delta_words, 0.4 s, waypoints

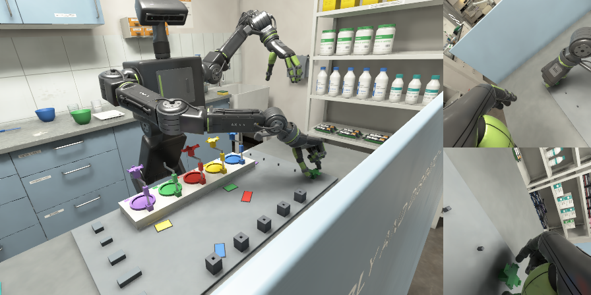R 273 385 687, 33 88 -34, 74 -2 67, 31, tips 15 15 124, 14 79 125, 7 44 74, -10 40 66, -22 39 60. L 211 124 921, 0 100 0, -67 0 75, 96, tips 15 12 123, 21 -106 124, 4 -106 125, -13 -107 122, -28 -104 102. Base. Camera 423, -2 39 92, 100 6 0

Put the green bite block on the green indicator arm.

R left 1 up 1 near 1 tipaway 0 close 1t500500500i500500500m500500500r500500500l500500500 L right 0 B500500500
